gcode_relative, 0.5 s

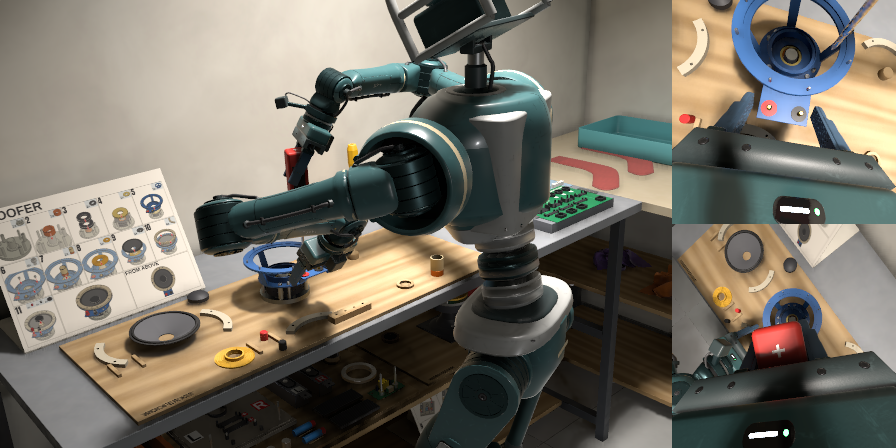R 456 -41 284, 35 34 -87, 71 -70 1, 42. L 387 13 94, 60 -22 -77, -34 -94 0, 80. Base. Camera -466 1262 776, 50 -79 -36, -86 -51 -6

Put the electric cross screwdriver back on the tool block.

T1 G91 G1 X46.5 Y-105.6 Z13.9 A-1.5 B2.5 C-12.7 S31.8
T2 G91 G1 X-16.1 Y5.4 Z20.1
